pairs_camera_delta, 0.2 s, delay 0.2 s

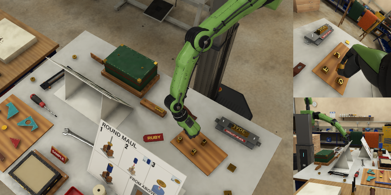R 205 168 1420, -1 50 87, 79 53 -30, 8, tips 15 31 124, 16 63 125, 6 44 68, -10 41 59. Base. Camera 2150, -1 -58 -81

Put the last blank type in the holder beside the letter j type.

position x=+79 y=+45 z=-49 rotation rx=+3.1 ry=+4.1 rz=+14.9 grip=-8 thumb thumb_x=+1 thumb_y=+10 thumb_z=-3 index index_x=+1 index_y=-10 index_z=-3 middle middle_x=+0 middle_y=+0 middle_z=-4 ring ring_x=+0 ring_y=+1 ring_z=-3 | base forward=+0 left=+0 turn_left=+0.0
